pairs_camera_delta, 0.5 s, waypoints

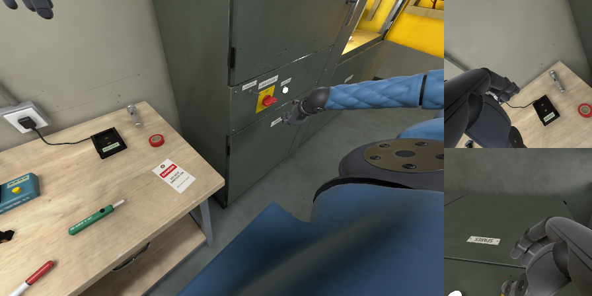R 304 -170 732, -6 -56 82, -2 83 56, 33, tips 17 22 124, 26 72 125, 6 72 125, -15 73 121. L -280 -222 257, 0 69 72, 65 55 -53, 96, tips 17 13 122, 29 -106 123, 6 -107 125, -18 -107 121. Camera 514, 0 -69 -72

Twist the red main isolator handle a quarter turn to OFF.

R: position x=-56 y=-43 z=+54 rotation rx=+4.3 ry=-12.2 rz=-14.7 grip=+1 thumb thumb_x=+0 thumb_y=-1 thumb_z=+0 index index_x=+0 index_y=+1 index_z=+0 middle middle_x=+0 middle_y=+0 middle_z=+0 ring ring_x=+0 ring_y=+0 ring_z=+0 | L: position x=+0 y=+0 z=+0 rotation rx=+0.1 ry=+0.0 rz=+0.0
